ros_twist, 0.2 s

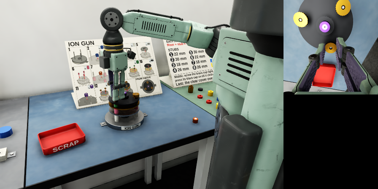R 641 159 129, -1 0 -100, -93 -36 1, 22. Base. Camera -15 299 418, 86 -31 -40, -34 -94 1

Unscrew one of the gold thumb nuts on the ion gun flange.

twist: {linear: {x: 0.000, y: 0.000, z: 0.000}, angular: {x: 0.02, y: 0.00, z: 2.10}}
gripper: {position: 0.017}
cmd_vel: {linear: {x: 0.000, y: 0.000}, angular: {z: 0.00}}
